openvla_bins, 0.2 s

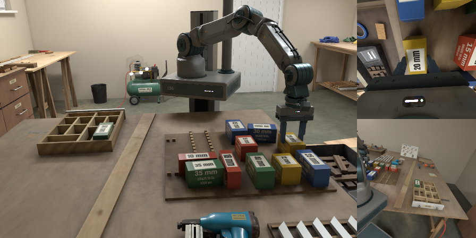R 390 68 1024, 3 94 34, -100 4 -4, 51. Base. Camera 485, -3 -94 -34

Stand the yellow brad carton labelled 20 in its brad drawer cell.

128 125 127 128 128 128 96 128 128 128
